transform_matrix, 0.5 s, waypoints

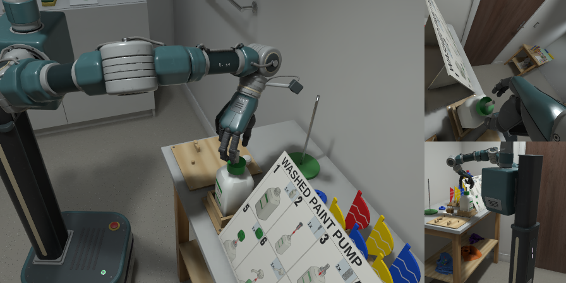R 587 -220 216, 1 0 -100, -57 -82 0, 57, tips 14 11 125, 24 82 126, 6 83 126, -10 41 63, -22 39 57. Base. Camera 499 -914 816, 3 77 -64, 100 -1 4
matrix: 0.819 -0.574 0.012 0.587 -0.574 -0.819 -0.005 -0.220 0.012 -0.003 -1.000 0.216; gripper: 0.057; thumb: 0.014 0.011 0.125; index: 0.024 0.082 0.126; middle: 0.006 0.083 0.126; ring: -0.010 0.041 0.063; little: -0.022 0.039 0.057
base: 0.000 0.000 0.000

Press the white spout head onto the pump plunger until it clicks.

matrix: 0.972 -0.233 0.028 0.602 -0.233 -0.973 -0.007 -0.172 0.029 0.000 -1.000 0.229; index: 0.025 0.082 0.126; ring: -0.010 0.040 0.066; little: -0.021 0.039 0.059
base: -0.001 0.000 0.000
